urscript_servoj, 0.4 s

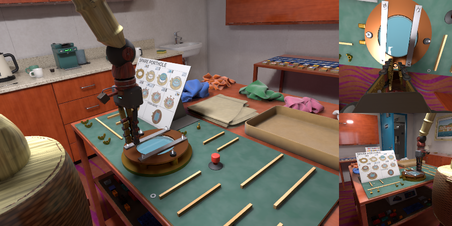R joints -5 -8 49 113 3 26 -7, 398 36 118, 0 2 -100, 16 -99 -2, 14. Torso joints 258. Base. Camera 109 -586 487, 53 75 -40, 79 -61 -8
servoj([-0.0801, -0.1325, 0.8602, 1.9641, 0.0474, 0.4495, -0.1195])
rq_move(228)
set_torso([0.258])
set_base([0.000, 0.000, 0.0000])

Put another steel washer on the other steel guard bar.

servoj([0.0381, -0.1140, 0.8801, 1.9634, 0.0002, 0.4132, -0.0608])
rq_move(232)
set_base([0.000, 0.000, -0.0001])
